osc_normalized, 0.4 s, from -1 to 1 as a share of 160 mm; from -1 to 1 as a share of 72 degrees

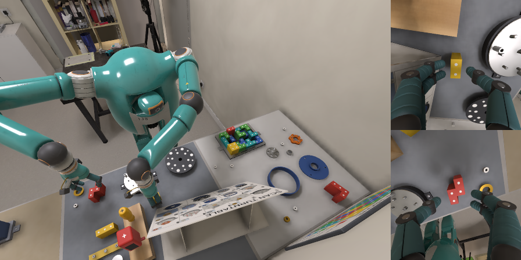R 376 -331 106, 1 -1 -100, -35 -94 1, 56, tips 0 -37 145, 12 36 146, -12 36 146. L 505 -107 60, -1 0 -100, -99 -10 1, 39, tips 0 28 145, 12 -28 146, -12 -27 147. Base. Camera 818 -41 787, -60 25 -76, 40 91 -2

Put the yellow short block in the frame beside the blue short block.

[0.000, 0.000, 0.000, 0.000, 0.000, 0.000, 0.10, 0.000, 0.000, 0.000, 0.000, 0.000, 0.000, 0.000, 0.000, 0.000, 0.002, 0.001, -0.017, 0.000, 0.000, 0.000, 0.53, 0.000, -0.013, 0.006, 0.000, 0.029, -0.003, 0.000, 0.018, 0.006, 0.000, 0.000, 0.000]
